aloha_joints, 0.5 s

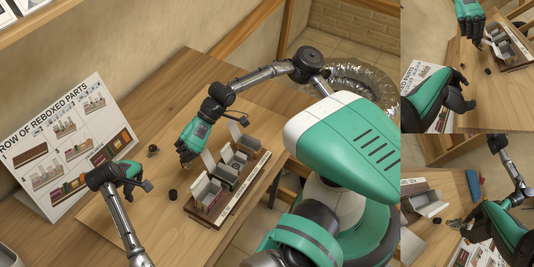R joints 118 34 -90 106 110 -49 -49, 478 70 1057, 48 17 -86, -34 94 0, 5, tips 16 32 124, 16 59 125, 6 44 64, -10 42 57, -22 42 51. L joints 113 63 -86 90 122 -78 -43, 527 241 1049, 1 0 -100, -31 95 -1, 26, tips 15 -18 125, 15 -75 126, 6 -44 74, -10 -40 66, -22 -39 60. Torso joints 200. Base. Camera 1 706 2009, 37 -57 -73, -83 -55 0
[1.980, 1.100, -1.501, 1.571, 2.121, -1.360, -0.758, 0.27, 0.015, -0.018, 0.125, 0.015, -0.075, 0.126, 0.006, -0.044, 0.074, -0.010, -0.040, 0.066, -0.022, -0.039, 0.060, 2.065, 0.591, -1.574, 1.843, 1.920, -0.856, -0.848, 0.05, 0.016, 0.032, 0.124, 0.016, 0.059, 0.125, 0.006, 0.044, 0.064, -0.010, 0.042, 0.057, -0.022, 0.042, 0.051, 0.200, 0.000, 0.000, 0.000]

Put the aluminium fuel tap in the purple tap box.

[2.009, 1.101, -1.536, 1.571, 2.134, -1.351, -0.763, 0.27, 0.015, -0.018, 0.125, 0.015, -0.075, 0.126, 0.006, -0.044, 0.074, -0.010, -0.040, 0.067, -0.021, -0.039, 0.059, 1.918, 0.581, -1.283, 1.720, 2.361, -1.290, -1.615, 0.00, 0.017, 0.045, 0.120, 0.018, 0.046, 0.121, 0.006, 0.045, 0.063, -0.010, 0.043, 0.056, -0.022, 0.042, 0.051, 0.199, 0.000, 0.000, 0.000]
